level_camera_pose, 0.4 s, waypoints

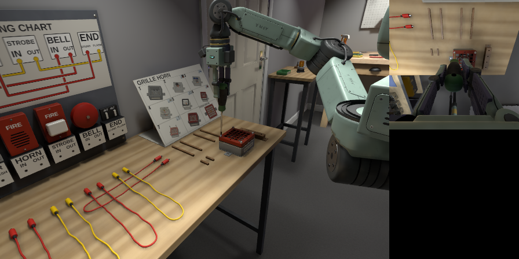R 77 212 735, 0 100 0, 66 0 75, 31. Base. Camera 449, -3 44 90, 100 6 0
R519553434500600500566500575031 B500500500

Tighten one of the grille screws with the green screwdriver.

R520553433500600500478500597022
